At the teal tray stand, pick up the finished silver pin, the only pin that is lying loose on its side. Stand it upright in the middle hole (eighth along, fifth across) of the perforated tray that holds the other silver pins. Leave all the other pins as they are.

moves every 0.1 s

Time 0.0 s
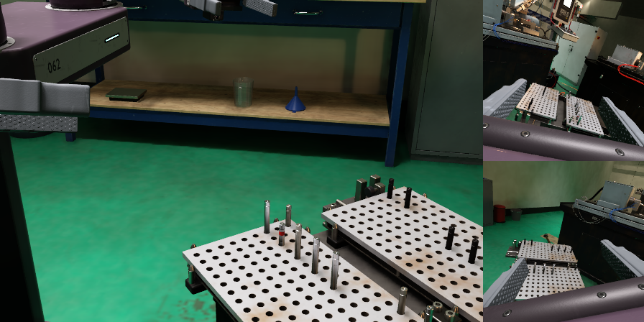C524 R465539365593516533536457417110e403472372 L504538506550507414414490449110e467470563

R500499501500500500460 L500500500500500500460
R502501501502500502460 L503503498501500500460
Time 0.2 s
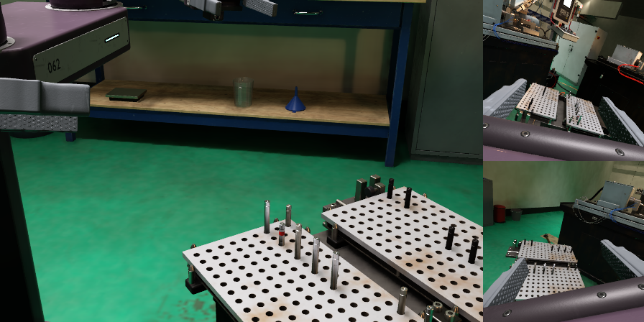C524 R465539365593516533536458417110e403472372 L504538506550507414414490449110e467470563

R506503503504501504460 L507509493501500501460
R513505505508502508460 L513518486503500501460
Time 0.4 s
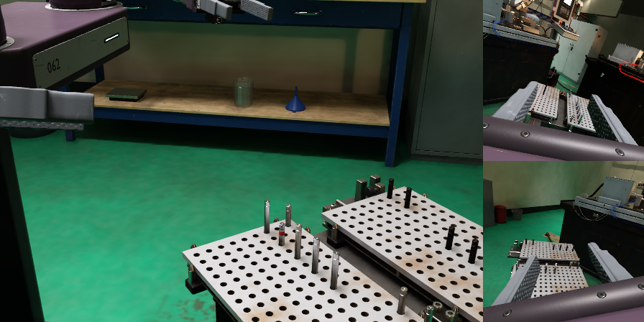C524 R467540365593518532537462415065e404471372 L506541504550508414414490449068e469471562

R519507508513503512460 L520527479505500502460
R523509510516504515461 L525533475506500502460
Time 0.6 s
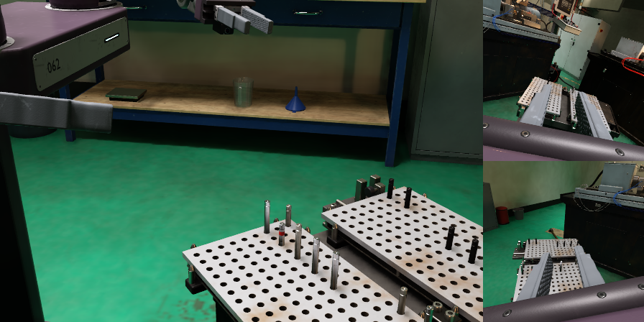C524 R472542367591524533538476411026e407470374 L510547499549512414414491449028e474474558

R525511511517504517500 L527537472507500503478
R525511511517504518500 L527539471508500503500
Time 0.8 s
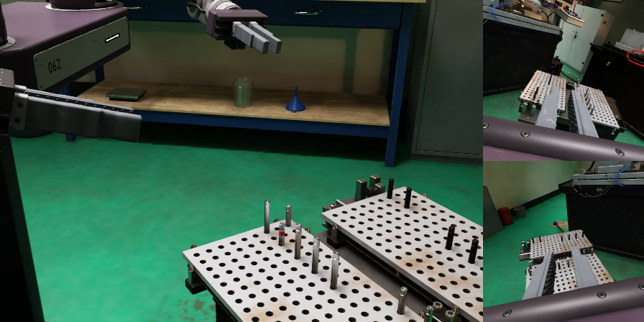C524 R477544369589531534538492408026e412467376 L516555493549518414414492450016e481479552

R524510511517504517500 L526539471508500503500
R523510512517504517500 L526539472508499503500
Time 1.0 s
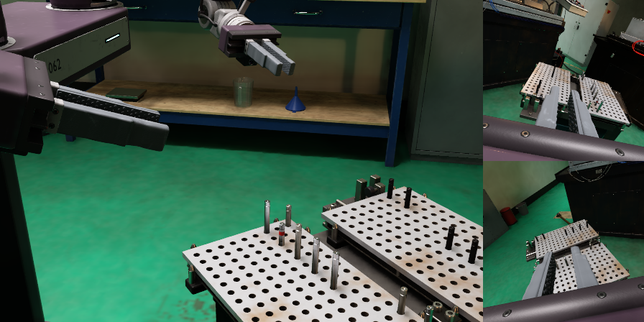C524 R483547372585538536535509407026e416466378 L522564486548523415414493450016e486483545

R523510512518504517500 L526539472509499503500
R524509512518505517500 L525539472510500503500
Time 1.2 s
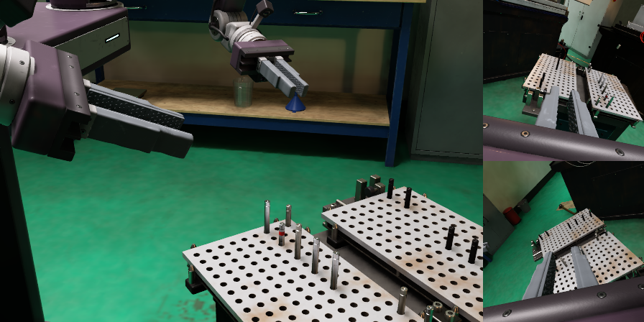C524 R488549374581543539530526408026e421465379 L528572480547529417414494449016e490488538

R524509512517505517500 L525540472510500503500
R523509512517504517500 L524541472511499504500
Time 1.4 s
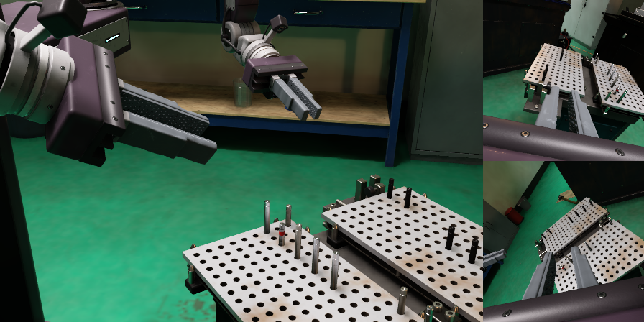C524 R493551377577548542523541412026e426465381 L533581474546536419414495450016e493492531

R522509513518504517500 L523541473512499504500
R523509513518505517500 L521540474512499504500
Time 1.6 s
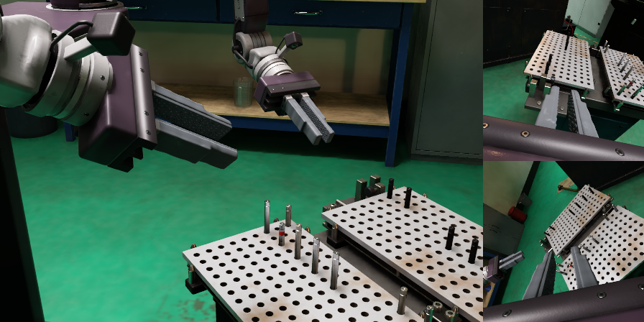C524 R498554379571552547515555418026e430467381 L538590468544544422414497449016e494496523

R523509513517505517500 L518538476512500504500
R523508513517504517500 L514531481511500504500
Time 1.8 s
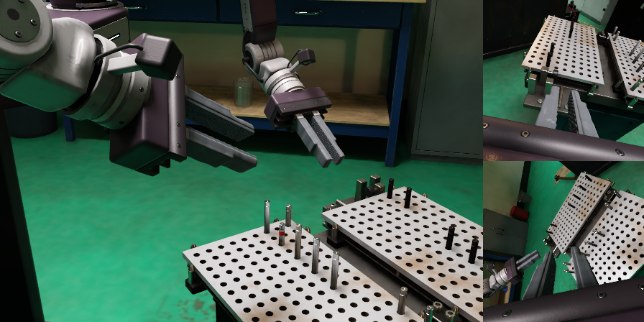C524 R504556382566554552505566425026e435469382 L542598462542551425413498450016e495501517

R523508513517504517500 L510522488509499503500
R522507513517505516500 L505513495506499502500
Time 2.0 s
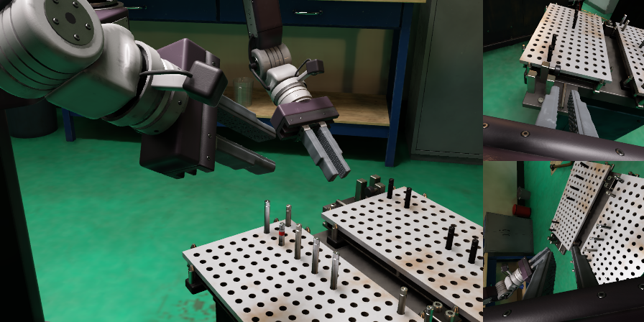C524 R509558384560556557494575434026e440473382 L544602460541556429414499450016e495503513

R521507512516505515500
R517505511514504513500
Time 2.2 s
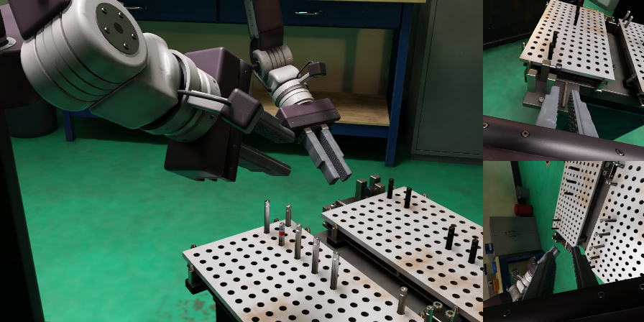C524 R513559387556555562483581444026e444478382 L544603460541557429414500449016e495503512

R512503508510503509500
R507501505505502505500
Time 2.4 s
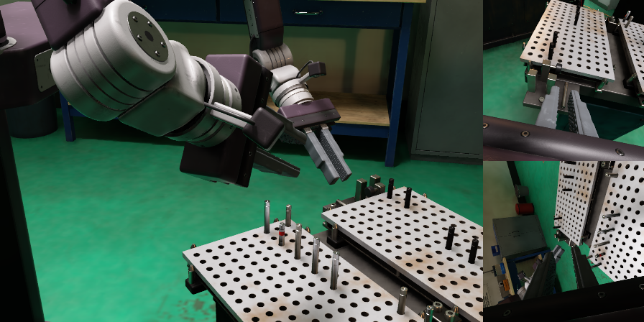C524 R516560388554554565477583449026e447481382 L544603460541558429414500449016e494503512

hold
hold
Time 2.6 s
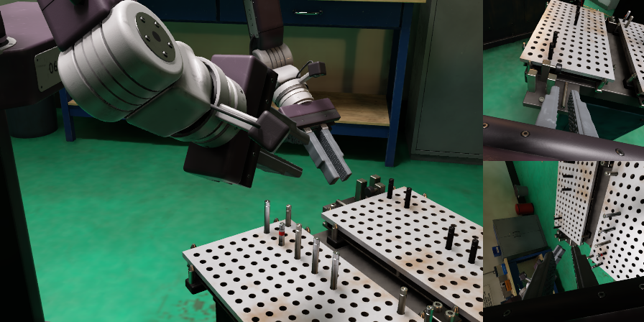C524 R516560388554554565476583450026e448482382 L544603460541558430414500449016e494503512

hold
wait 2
L499499501
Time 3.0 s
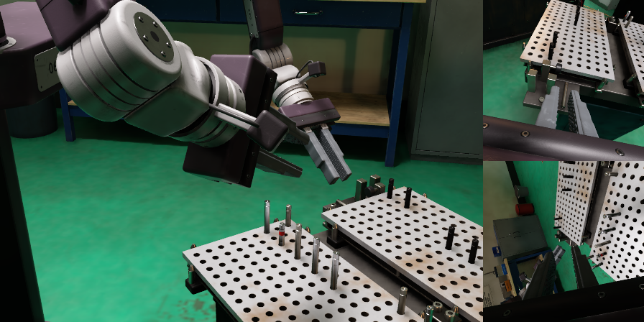C524 R516560388554554564476583450026e448482382 L544603460541558430414500449016e494503512

R499498502
hold
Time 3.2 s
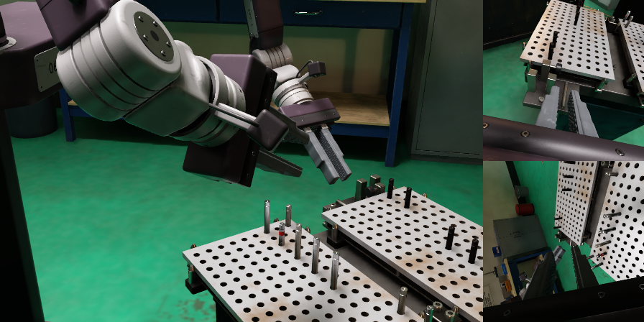C524 R516560388554554564476583450026e448482382 L544603460541558430414500449016e494503512

hold
R499499501
L499502498
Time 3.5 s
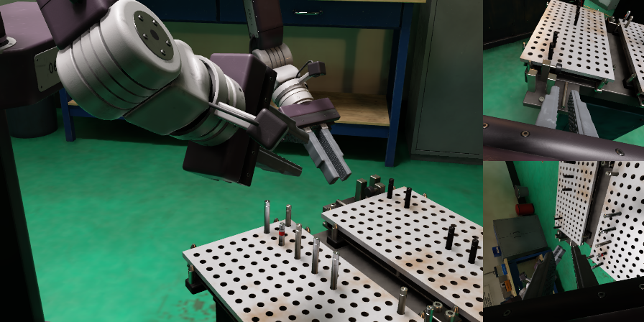C524 R516560389554554564476583450026e448481382 L544603460541558430414500449016e494503512

L500507494
L502513489
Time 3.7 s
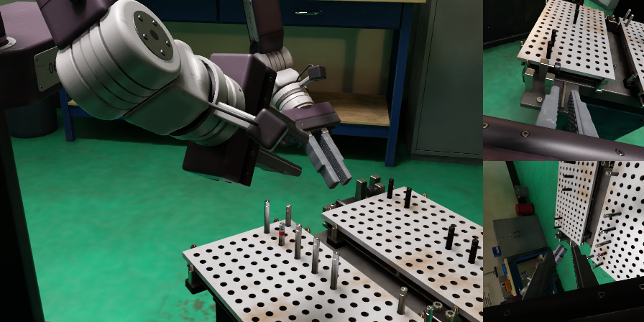C524 R516560389554554564476583450026e448482382 L544605458541558429414500449016e494505511

R499499501501500500500 L503517487
L503515489
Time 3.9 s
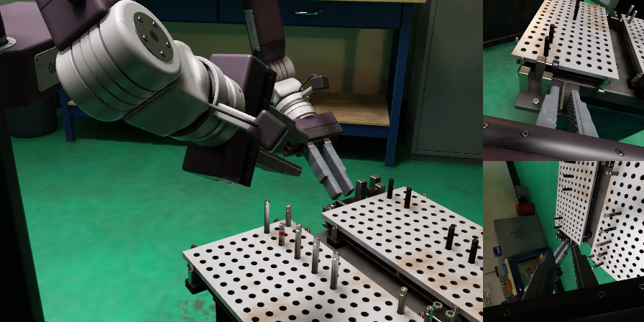C524 R516560389554554565476583450026e448482382 L545609455541558429414500449016e494509509

L502510493
R499499501 L501504497
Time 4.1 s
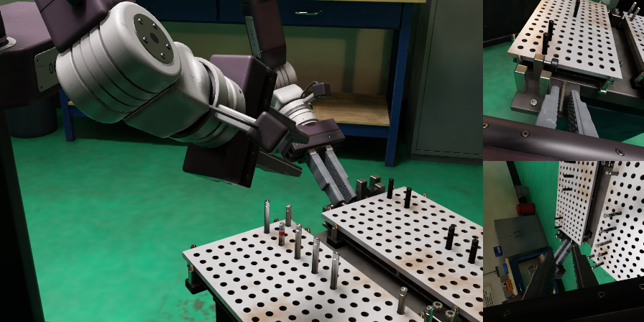C524 R516560388554554565476584450026e448482382 L545611453541558429414500449016e494512507

hold
hold
L499499501500500499484
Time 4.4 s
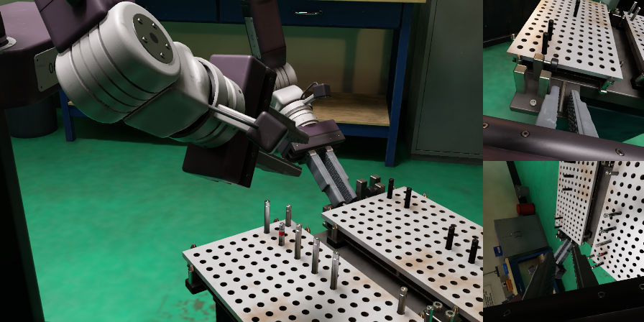C524 R516560388554554565476584450026e448482382 L545611453541558429414500449016e494512507

hold
hold
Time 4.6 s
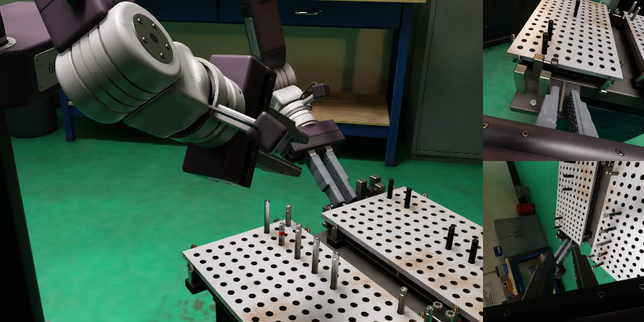C524 R516560388554554565476584450026e448482382 L545611453542557430414500449008e494512507

hold
R500499502 L499498501
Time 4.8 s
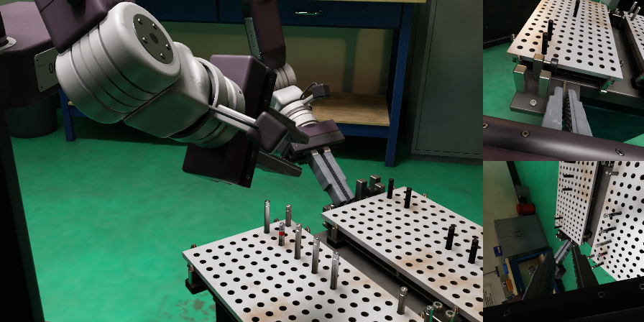C524 R516560388554554565476584450026e448482382 L545611453542557430414500449007e494512507

R503501504 L499492502
R508504507 L498484502499500500500
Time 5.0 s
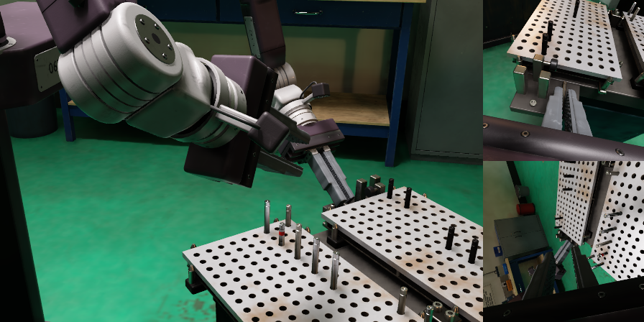C524 R517560389554554565476584450026e448482382 L545610454542557430414500449007e494511507

R511506510 L496472501496501500500
R512507512 L493462498493503500500
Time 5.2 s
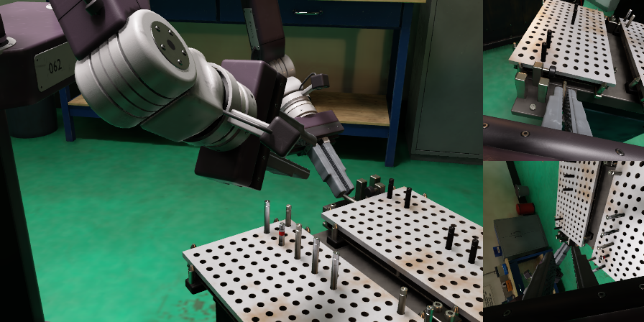C524 R519562391554554565476584450026e450484383 L545604454542556428414499449007e494507508

R511507514 L491457490489505499500
R510508514 L488456481486505498500
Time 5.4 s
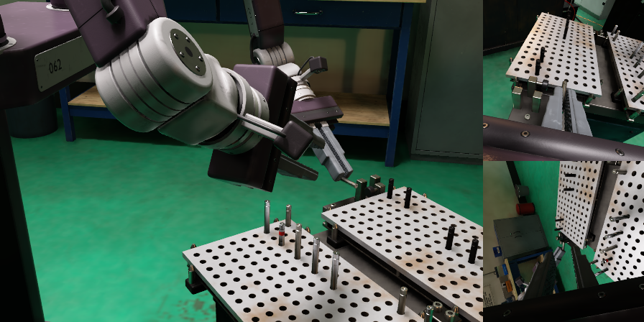C524 R522564393554554565476584450026e452485384 L543595452540551423412497452007e494501509

R510508514 L485461472485506498500
R509509514 L483467465485506498500
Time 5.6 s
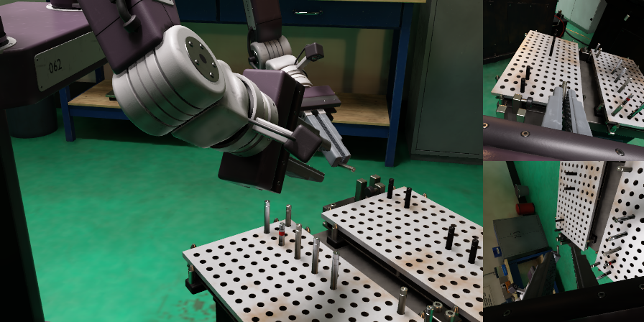C524 R524566396554554565476584450026e453486385 L540587446538542417411493456007e493499508

R507510515 L482475460486505498500
R506510516 L480482458488505499500
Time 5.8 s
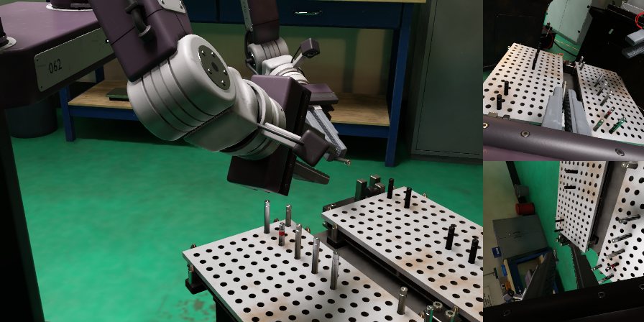C524 R526568399554554565476584450026e455487386 L537582438535533412409490460007e492499504

R506509516 L480489459489504499500
R506509516 L481493463490503499500
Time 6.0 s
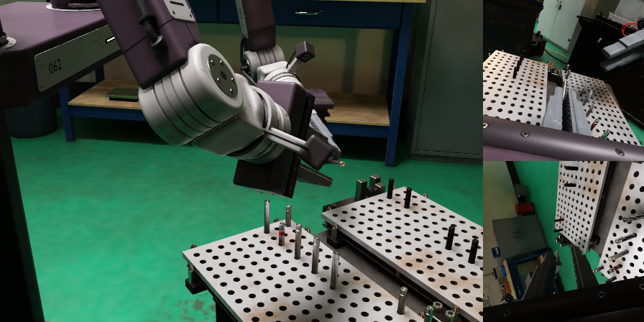C524 R527570403554554565476584450026e457488387 L532579429532526409408487464007e491501498

R505509516 L484496472493502499500
R505510517 L489498482496502499500
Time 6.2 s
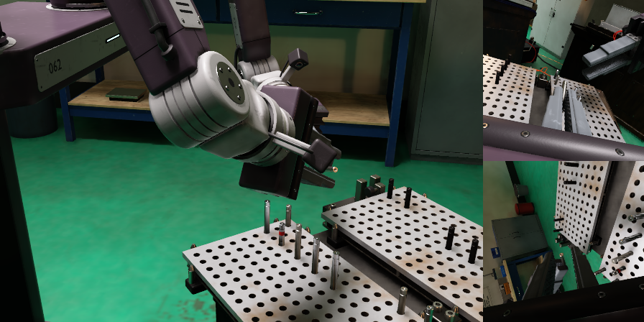C524 R529572406554554565476584450026e458489389 L529579422531521407407486466007e489504494

R505510517 L494499492
R504509517
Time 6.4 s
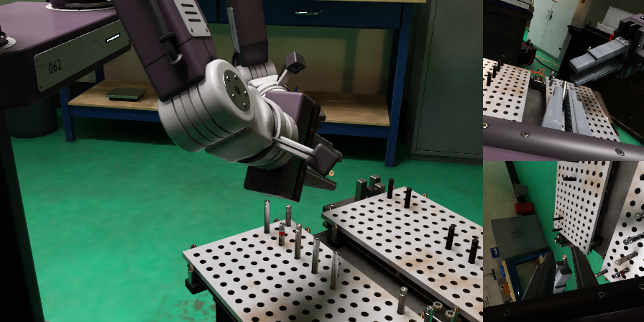C524 R530575409554554565476584450026e460490390 L528579420530519407407486467007e489505492

R504508515
R503507512
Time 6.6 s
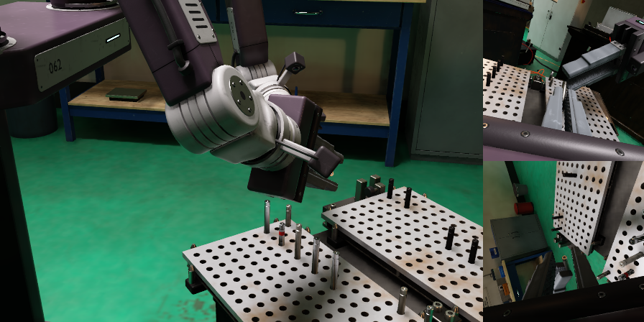C524 R531577412554554565476584450026e461491392 L528579420530519407407486467007e489505492

R501504507
L499499501499500500500
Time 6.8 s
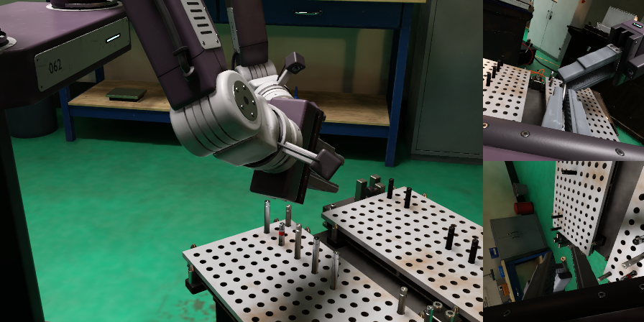C524 R532578414554554565476584450026e462491392 L528579420530519407407486467007e489505492

hold
hold
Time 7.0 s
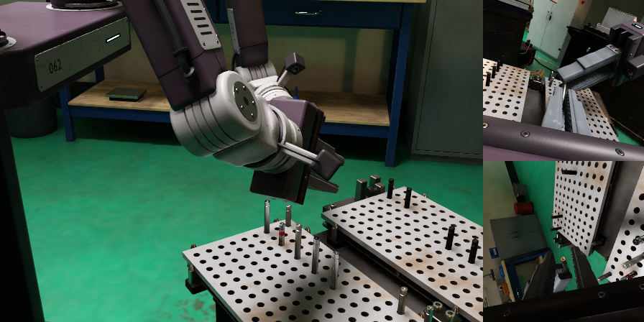C524 R532578414554554565476584450026e462491392 L528579420530519406407486467007e489505492

R499498501499500500474
hold
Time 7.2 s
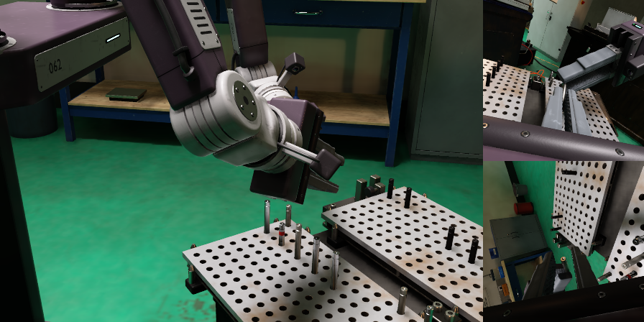C524 R532578414554554565476583450026e462491392 L528579420530519406407486467007e489505492

hold
hold
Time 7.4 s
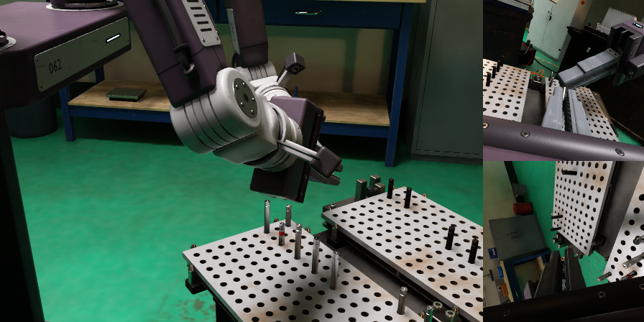C524 R532578414554554565476583450007e462491392 L528579420530519406407486467007e489505492

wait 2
L499499501500500500540
L499499501500500500540
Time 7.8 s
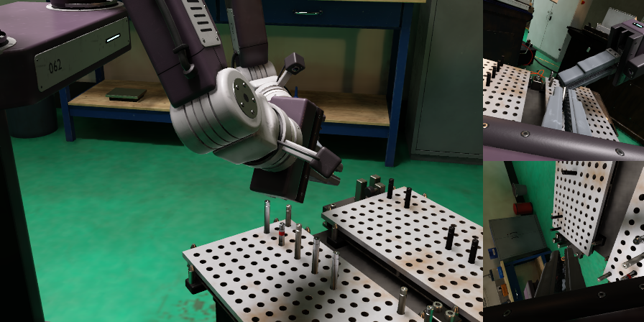C524 R532578414554554565476583450007e462491392 L528579420530519407407486467007e489505492

L499499501500500500540
L499499501500500500540
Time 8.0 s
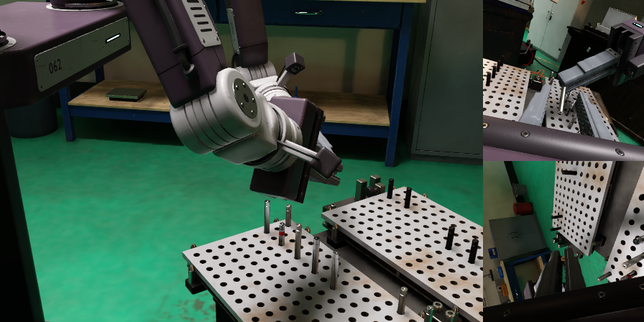C524 R532578414554554565476583450007e462491392 L528579420530519407407486467047e489505492

L499499501500500500510
hold
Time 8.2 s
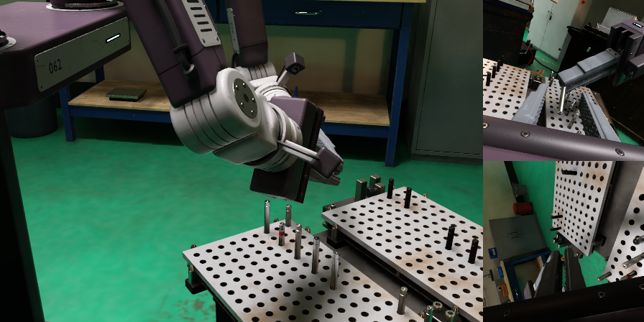C524 R532578414554554565476583450007e462491392 L528579420530519407407486467050e489505492

R500498498 L499498503501501499500
R501496493499500499500 L497498506503502499500
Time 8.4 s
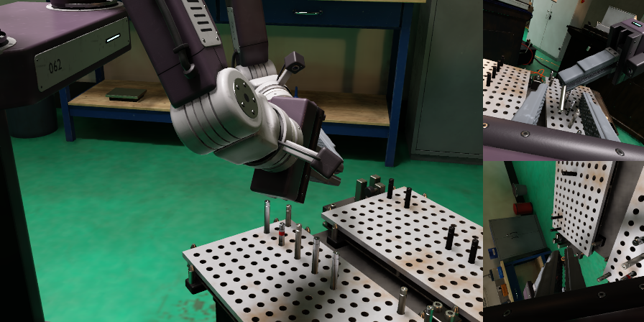C524 R532578413554554565476583450007e462491392 L528578420529520407406487468050e489505493

R500493487495499496500 L494498511506504499500
R498491481489497493500 L491498517509506499500
